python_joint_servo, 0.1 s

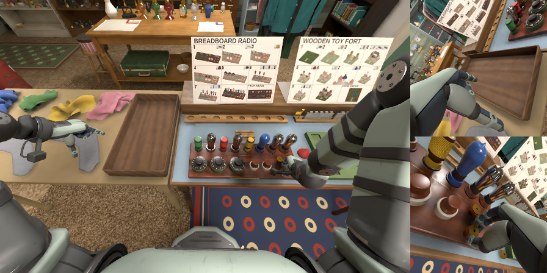R joints 133 11 -12 138 3 42 8, 391 -308 811, 0 0 -100, 92 -39 0, 17, tips 13 25 104, 19 56 105, 4 53 105, -8 34 48. L joints 151 10 -58 117 -62 -18 -54, 402 387 975, 0 0 -100, -86 50 0, 61, tips 12 11 103, 13 -89 104, 5 -36 62, -9 -34 55. Torso joints 670. Base. Camera 125 8 1396, 59 1 -80, 2 -100 0
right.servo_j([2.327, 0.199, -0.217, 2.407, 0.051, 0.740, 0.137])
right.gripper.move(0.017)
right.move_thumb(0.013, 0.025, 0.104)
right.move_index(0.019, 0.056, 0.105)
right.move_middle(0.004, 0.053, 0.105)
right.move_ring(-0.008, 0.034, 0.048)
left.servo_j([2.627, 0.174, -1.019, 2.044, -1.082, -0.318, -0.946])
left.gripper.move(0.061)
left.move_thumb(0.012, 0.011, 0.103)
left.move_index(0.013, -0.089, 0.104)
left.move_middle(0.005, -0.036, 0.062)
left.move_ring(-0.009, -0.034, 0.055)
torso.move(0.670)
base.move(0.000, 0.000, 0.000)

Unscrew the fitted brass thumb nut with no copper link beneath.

right.servo_j([2.343, 0.335, -0.378, 2.376, -0.349, 0.673, -0.498])
right.gripper.move(0.002)
right.move_thumb(0.013, 0.041, 0.099)
right.move_index(0.018, 0.047, 0.103)
right.move_middle(0.005, 0.048, 0.102)
right.move_ring(-0.008, 0.035, 0.048)
left.servo_j([2.624, 0.176, -1.018, 2.043, -1.081, -0.316, -0.948])
left.move_index(0.013, -0.090, 0.104)
torso.move(0.671)
